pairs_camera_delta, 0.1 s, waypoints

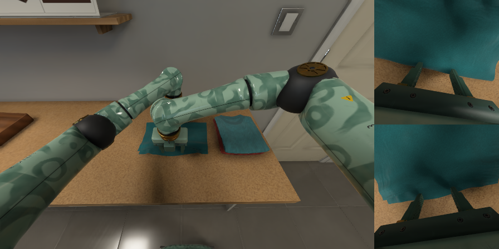R -57 98 490, -2 60 80, 100 1 2, 65. L -54 -17 600, 0 70 72, -100 0 0, 65. Base. Head 0 46. Camera 1265, 0 -70 -72

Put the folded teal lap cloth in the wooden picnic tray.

R: position x=+0 y=+4 z=+5 rotation rx=+0.4 ry=+0.2 rz=-0.5 | L: position x=-1 y=+5 z=+5 rotation rx=-0.1 ry=-0.5 rz=+0.2 grip=-3 | base forward=+0 left=+0 turn_left=+0.0 | head pan=+0.3 tilt=-0.5
